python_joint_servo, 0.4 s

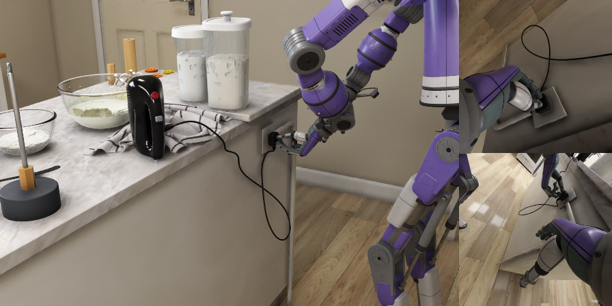R joints 75 26 -132 57 6 23 40, 424 -133 695, 18 0 -98, 0 100 0, 96, tips 16 -12 123, 21 106 124, 4 106 125, -13 107 122. L joints 61 25 -124 85 -13 -75 -39, 413 165 755, 97 26 -1, -1 8 100, 2, tips 16 -38 125, 23 -54 125, 6 -55 125, -10 -40 66. Torso joints 515. Base. Camera -658 1432 1346, 67 -65 -36, -70 -71 -2
right.servo_j([1.304, 0.451, -2.304, 0.991, 0.111, 0.399, 0.704])
right.gripper.move(0.096)
right.move_thumb(0.016, -0.012, 0.123)
right.move_index(0.021, 0.106, 0.124)
right.move_middle(0.004, 0.106, 0.125)
right.move_ring(-0.013, 0.107, 0.122)
left.servo_j([1.059, 0.429, -2.169, 1.488, -0.222, -1.311, -0.685])
left.gripper.move(0.002)
left.move_thumb(0.016, -0.038, 0.125)
left.move_index(0.023, -0.054, 0.125)
left.move_middle(0.006, -0.055, 0.125)
left.move_ring(-0.010, -0.040, 0.066)
torso.move(0.515)
base.move(0.000, 0.000, 0.000)

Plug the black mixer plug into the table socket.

right.servo_j([1.298, 0.439, -2.307, 0.966, 0.112, 0.413, 0.711])
right.move_middle(0.004, 0.107, 0.125)
left.servo_j([1.082, 0.431, -2.159, 1.446, -0.208, -1.259, -0.695])
left.gripper.move(0.006)
left.move_thumb(0.013, -0.039, 0.124)
left.move_index(0.025, -0.062, 0.127)
left.move_middle(0.006, -0.057, 0.126)
